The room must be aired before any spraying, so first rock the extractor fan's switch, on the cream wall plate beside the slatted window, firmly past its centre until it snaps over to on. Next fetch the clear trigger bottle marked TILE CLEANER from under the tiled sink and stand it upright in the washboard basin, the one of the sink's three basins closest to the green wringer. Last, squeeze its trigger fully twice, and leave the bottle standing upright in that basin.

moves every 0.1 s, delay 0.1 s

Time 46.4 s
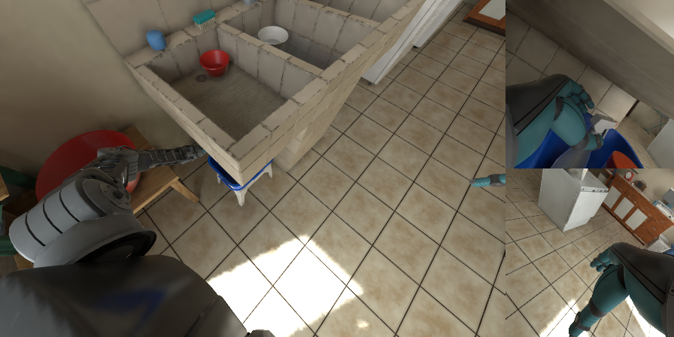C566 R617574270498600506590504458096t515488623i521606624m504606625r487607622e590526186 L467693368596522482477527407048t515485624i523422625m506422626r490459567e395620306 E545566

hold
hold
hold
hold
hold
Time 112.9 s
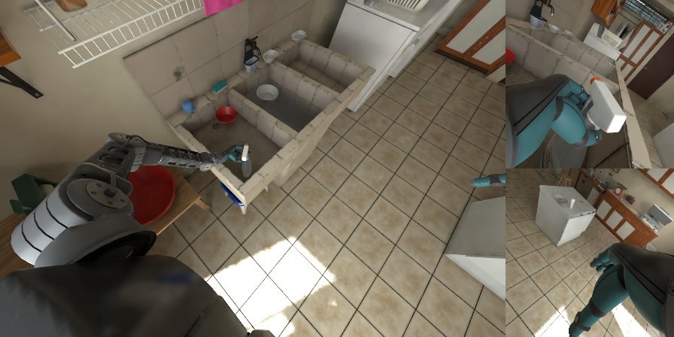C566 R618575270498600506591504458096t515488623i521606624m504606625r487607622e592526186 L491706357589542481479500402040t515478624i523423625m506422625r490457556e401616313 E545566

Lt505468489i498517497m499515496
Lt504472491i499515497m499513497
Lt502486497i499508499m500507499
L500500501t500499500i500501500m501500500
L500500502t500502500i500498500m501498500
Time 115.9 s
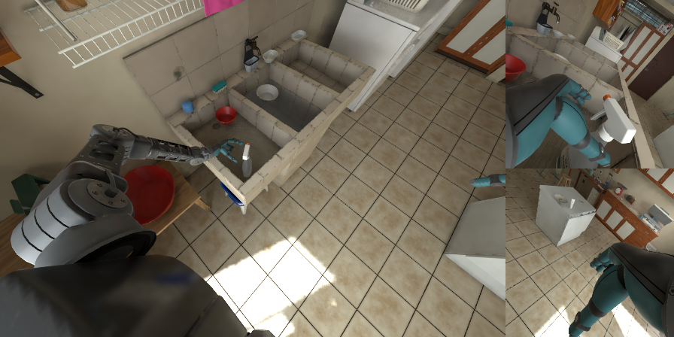C566 R618575270498600506591504458096t515488623i521606624m504606625r487607622e592526186 L478699362589542481480500402096t515509624i524398625m506398625r490460566e394607315 E545566

L478471504
L482474503
L486478503
L489483503
L492489502
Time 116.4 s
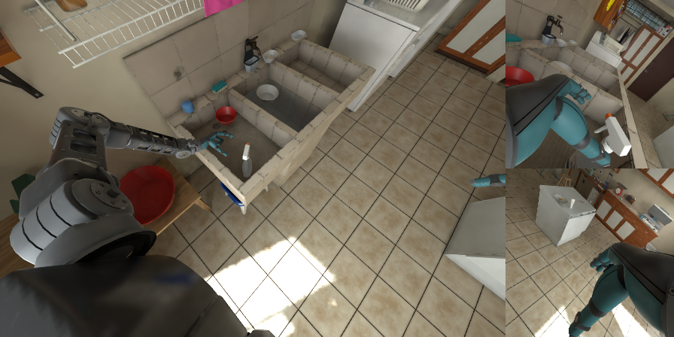C566 R618575270498600506591504458096t515488623i521606624m504606625r487607622e592526186 L468686364589542481480500402096t515509624i524398625m506398625r490460566e386593316 E545566

L496495500
hold
hold
hold
hold
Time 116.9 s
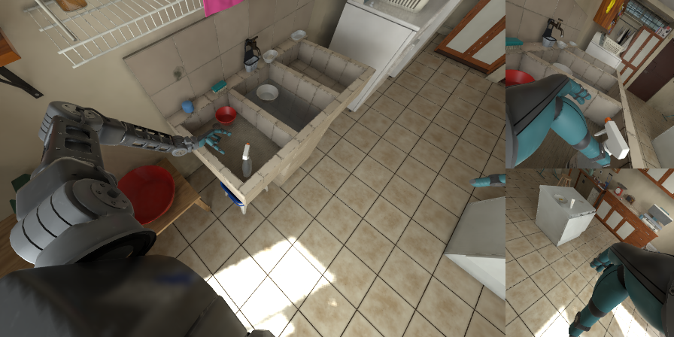C566 R618575270498600506591504458096t515488623i521606624m504606625r487607622e592526186 L466683365589542481479500402096t515509624i524398625m506398625r490460566e385589316 E545566

hold
hold
hold
hold
hold
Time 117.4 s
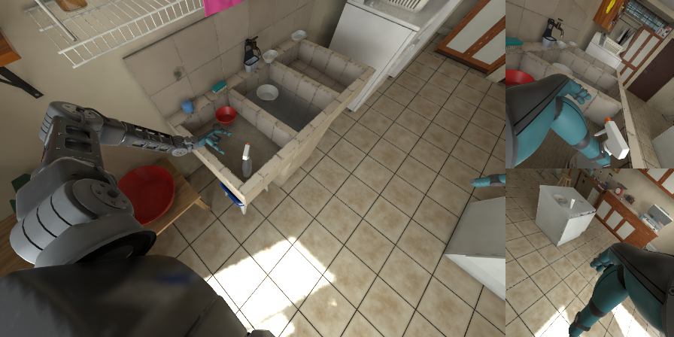C566 R618575270498600506591504458096t515488623i521606624m504606625r487607622e592526186 L466683365589542481479500402096t515509624i524398625m506398625r490460566e385590316 E545566

hold
hold
hold
hold
hold
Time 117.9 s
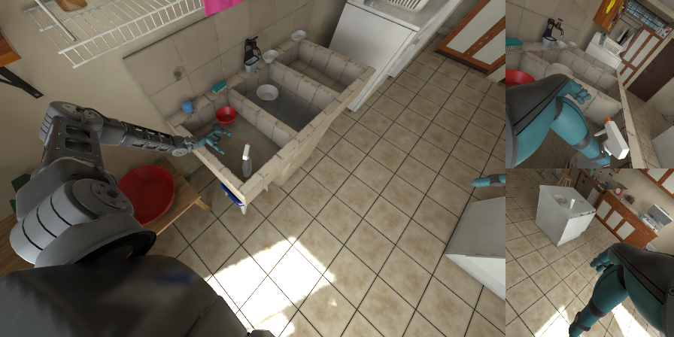C566 R618575270498600506591504458096t515488623i521606624m504606625r487607622e592526186 L466683365589542481479500402096t515509624i524398625m506398625r490460566e385590316 E545566

hold
hold
hold
hold
hold
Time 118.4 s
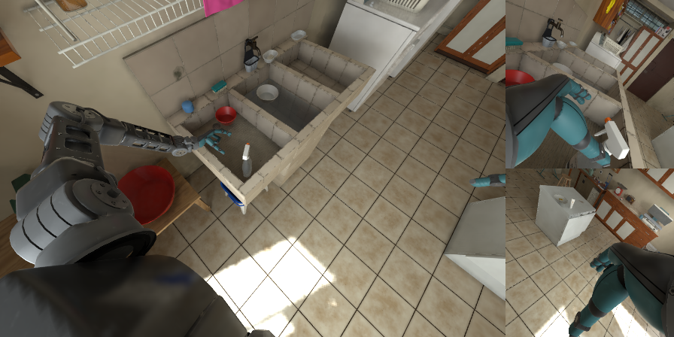C566 R618575270498600506591504458096t515488623i521606624m504606625r487607622e592526186 L466683365589542481479500402096t515509624i524398625m506398625r490460566e385590316 E545566

hold
hold
hold
hold
hold
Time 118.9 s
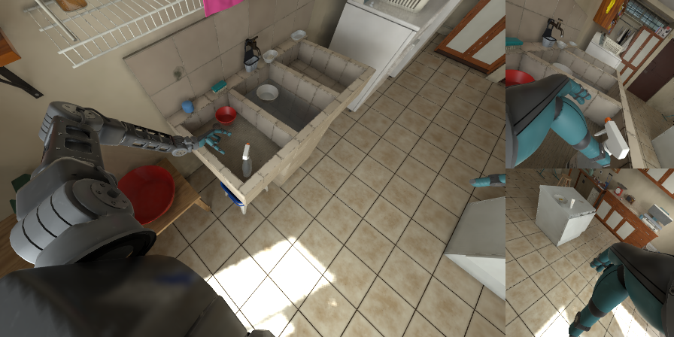C566 R618575270498600506591504458096t515488623i521606624m504606625r487607622e592526186 L466683365589542481479500402096t515509624i524398625m506398625r490460566e385590316 E545566

hold
hold
hold
hold
hold
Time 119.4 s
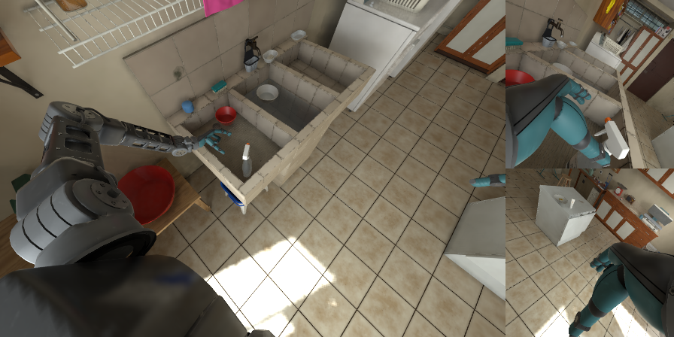C566 R618575270498600506591504458096t515488623i521606624m504606625r487607622e592526186 L466683365589542481479500402096t515509624i524398625m506398625r490460566e385590316 E545566

hold
hold
hold
hold
hold
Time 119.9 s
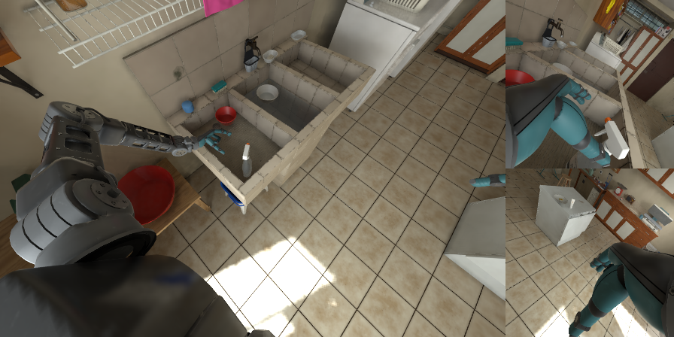C566 R618575270498600506591504458096t515488623i521606624m504606625r487607622e592526186 L466683365589542481479500402096t515509624i524398625m506398625r490460566e385590316 E545566

hold
hold
hold
hold
hold
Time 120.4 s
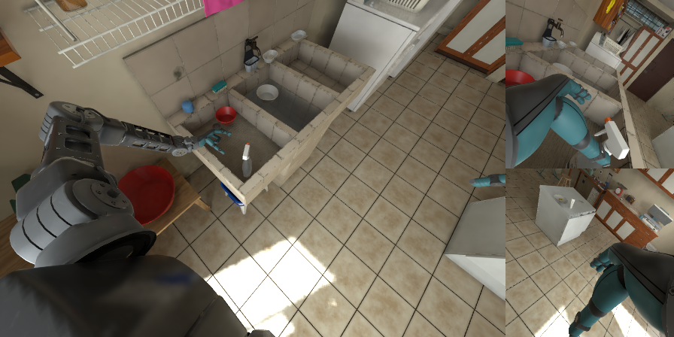C566 R618575270498600506591504458096t515488623i521606624m504606625r487607622e592526186 L466683365589542481479500402096t515509624i524398625m506398625r490460566e385590316 E545566

hold
hold
hold
hold
hold
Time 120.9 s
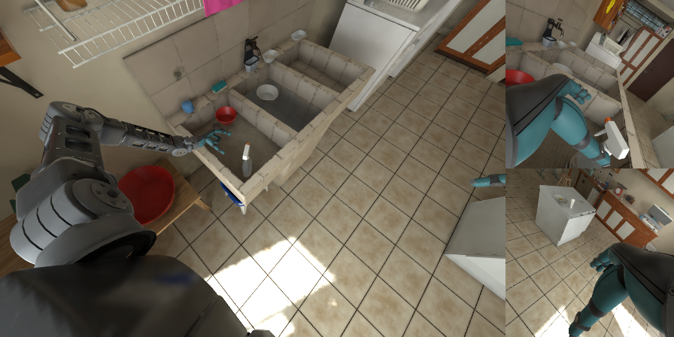C566 R618575270498600506591504458096t515488623i521606624m504606625r487607622e592526186 L466683365589542481479500402096t515509624i524398625m506398625r490460566e385590316 E545566

done
